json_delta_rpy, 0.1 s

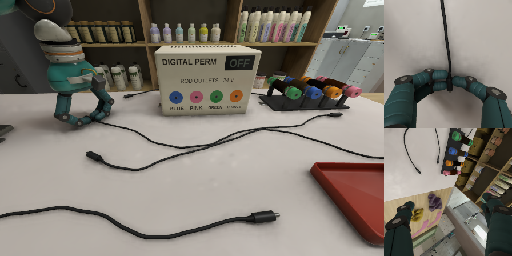R 452 -339 280, 70 -15 -70, 67 49 56, 126, tips 0 -75 146, 12 74 147, -12 74 147. L 446 326 0, 2 9 -100, -96 28 1, 7, tips 0 15 130, 12 -8 130, -12 -9 131. Base. Head 11 35. Camera 194 16 194, 80 15 -58, 19 -98 0

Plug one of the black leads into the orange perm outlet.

{"left": {"position": {"x": -0.3, "y": 0.2, "z": 1.1}, "grip": 0.00, "thumb": {"thumb_x": 0.0, "thumb_y": -6.3, "thumb_z": -3.0}, "index": {"index_x": 0.0, "index_y": 5.9, "index_z": -1.9}, "middle": {"middle_x": 0.0, "middle_y": 5.2, "middle_z": -3.1}}}
